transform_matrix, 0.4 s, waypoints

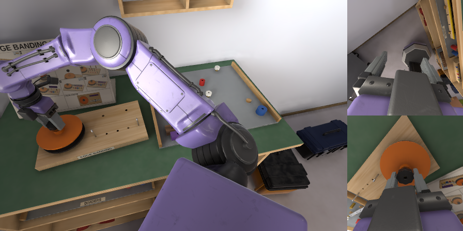R 625 -175 910, 0 0 -100, 96 27 0, 44. L 428 277 950, 0 0 -100, 0 -100 0, 94. Base. Head -62 51. Camera 86 -67 1384, 30 -56 -77, -88 -47 0
right matrix: -0.274 0.962 0.000 0.625 0.962 0.274 0.003 -0.175 0.003 0.000 -1.000 0.910; gripper: 0.044
left matrix: 1.000 0.000 0.000 0.428 0.000 -1.000 0.000 0.277 0.000 0.000 -1.000 0.950; gripper: 0.094
base: 0.000 0.000 0.000
head: -1.084 0.886

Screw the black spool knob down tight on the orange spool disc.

right matrix: 0.707 0.707 0.003 0.625 0.707 -0.707 0.004 -0.177 0.005 -0.001 -1.000 0.910; gripper: 0.042
left matrix: 1.000 0.000 0.001 0.428 0.000 -1.000 0.000 0.277 0.001 0.000 -1.000 0.950
